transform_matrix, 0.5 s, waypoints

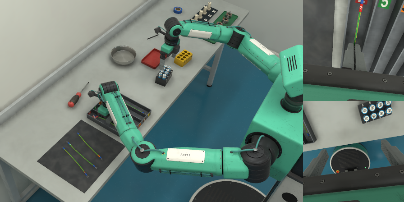R 664 -167 212, 0 0 -100, 0 -100 0, 110. L 752 206 44, 0 0 -100, -1 -100 0, 1. Camera 96 1085 1364, 31 -61 -73, -84 -53 9
right matrix: 1.000 0.000 -0.002 0.664 0.000 -1.000 -0.002 -0.167 -0.002 0.002 -1.000 0.212; gripper: 0.110
left matrix: 1.000 -0.005 -0.002 0.752 -0.005 -1.000 -0.001 0.206 -0.002 0.001 -1.000 0.044; gripper: 0.001

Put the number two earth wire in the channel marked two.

right matrix: 1.000 0.000 -0.001 0.664 0.000 -1.000 -0.001 -0.168 -0.001 0.001 -1.000 0.212
left matrix: 1.000 -0.006 -0.003 0.751 -0.006 -1.000 -0.001 0.207 -0.003 0.001 -1.000 0.018; gripper: 0.016
